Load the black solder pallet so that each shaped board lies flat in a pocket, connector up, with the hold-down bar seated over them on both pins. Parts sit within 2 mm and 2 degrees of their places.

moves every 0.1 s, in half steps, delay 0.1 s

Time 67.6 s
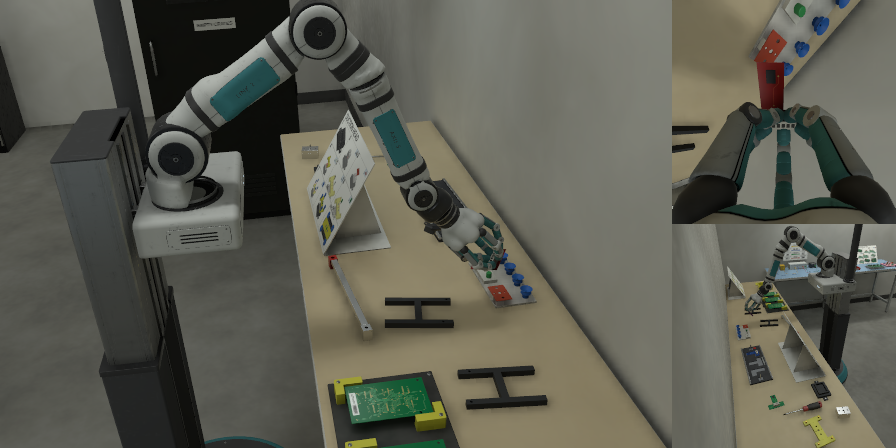C530 R583700567568573508573433484016t500487646i512496646m513517646r492511647l478492646e491565556

Rt499507497 B502515500
Rt498506496m491490493 B502523500
Rt498506496 B502531500
Rt498506496i489508493 B503538499
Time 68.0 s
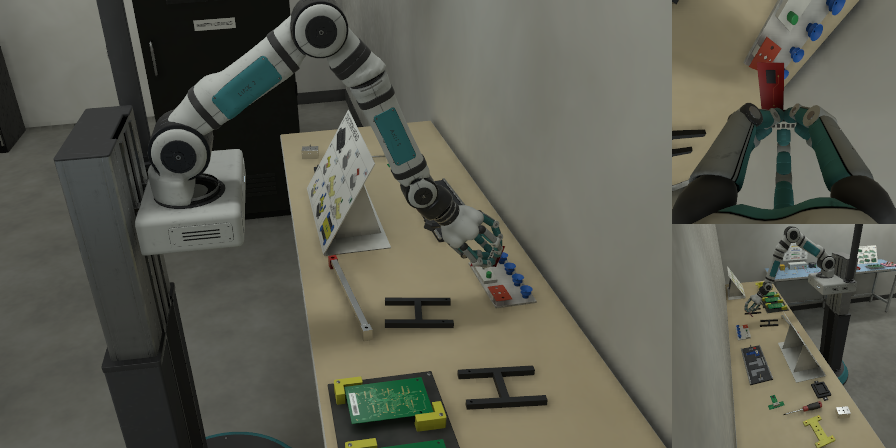C530 R583701574568573508573433484016t500487646i512496647m513517646r492511647l478493646e491565566

Rt498506497 B504545499
Rt498506497 B504551499
Rt498506497 B504556500
Rt498507497 B505560500
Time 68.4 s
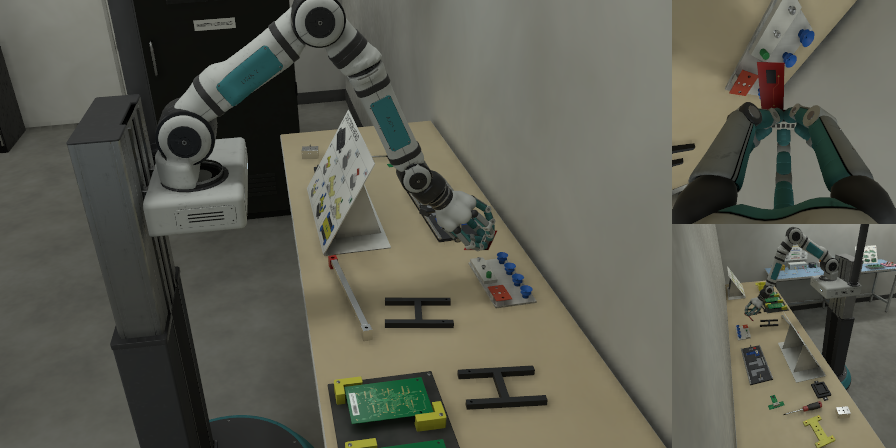C530 R582701594568573508573433484016t500487646i512496647m513517646r492511647l478492646e490565587

Rt498506497 B506564499
Rt498506497 B506567499
Rt498506496 B506569499
Rt498506496 B506570499
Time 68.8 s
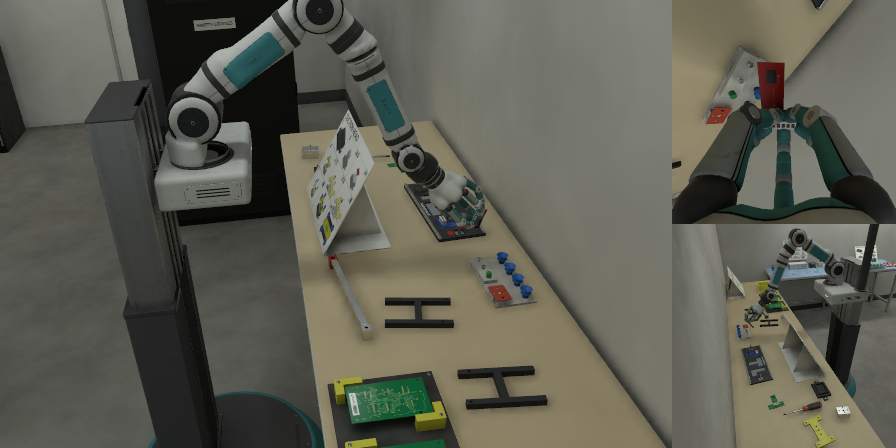C530 R582701622568573508573433484016t500487646i512496647m513517646r492511647l478492646e490565616

Rt498506497 B505571499
Rt498506497 B505570500
Rt498506497 B506568500
Rt498506497 B506565499
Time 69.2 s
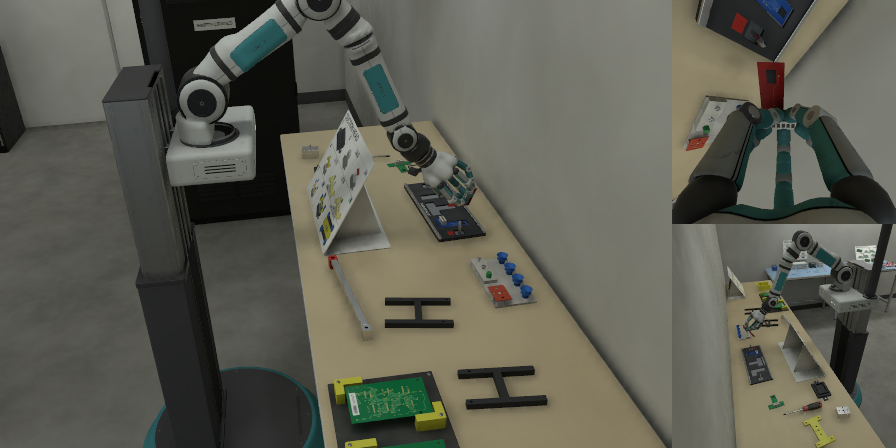C530 R581700652568573507573433484016t500487646i512496647m513517646r492511647l478492646e489565646

Rt498506497 B505562499
Rt498506497 B504557500
Rt498506497 B504552500
Rt498506497 B504547499
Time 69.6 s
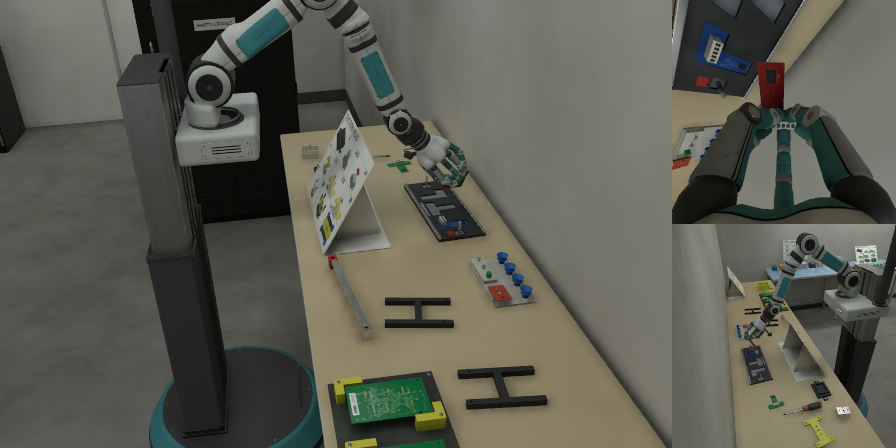C530 R581701678568573507573433484016t500487646i512496647m513517646r492511647l478492646e489565671

Rt498506496l516506491 B504540499
Rt498506496i490508493 B503533500
Rt498506497l515506492 B502525500
Rt498506497 B501518500
